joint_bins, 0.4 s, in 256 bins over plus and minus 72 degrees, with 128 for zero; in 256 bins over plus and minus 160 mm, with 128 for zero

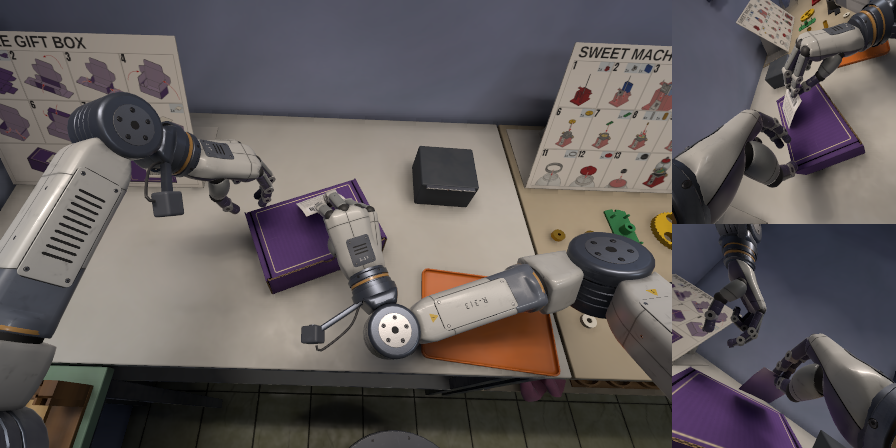R joints 62 19 -92 107 -35 -87 93, 602 28 157, 87 3 -50, 50 2 87, 0, tips 15 40 124, 24 50 125, 6 52 125, -10 43 56, -22 42 51. L joints 85 34 -77 65 110 -73 -52, 650 149 161, 0 0 -100, -18 98 0, 29, tips 15 -25 124, 23 -69 125, 6 -68 125, -10 -40 66, -21 -39 60. Torso joints 660. Camera 314 118 631, 47 -18 -87, -31 -95 3

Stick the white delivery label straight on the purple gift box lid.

126 127 127 125 125 128 130 0 128 128 128 128 128 128 128 128 128 128 128 128 128 128 128 126 122 126 129 126 134 133 77 128 128 128 128 128 128 128 128 128 128 128 128 128 128 128 129
